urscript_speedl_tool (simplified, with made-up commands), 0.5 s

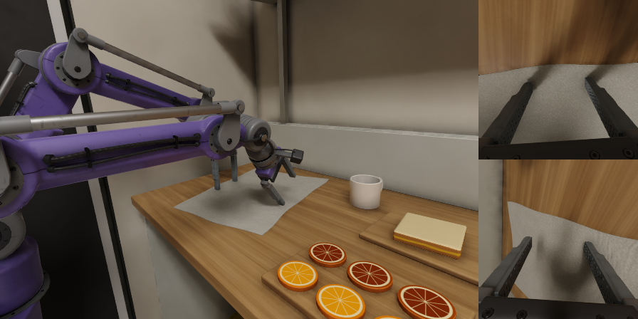R 113 266 679, 40 76 52, -46 66 -59, 78. L -64 296 842, 0 100 0, 62 0 78, 80. Camera 310, -2 25 97, 100 7 0

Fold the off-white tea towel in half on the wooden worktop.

right: speedl(in_tool([-0.030, 0.108, -0.062, -0.57, 0.17, 0.27]), a=5)
right: rq_move(0)
left: speedl(in_tool([0.019, -0.066, 0.000, 0.00, -0.01, 0.32]), a=5)
left: rq_move(0)
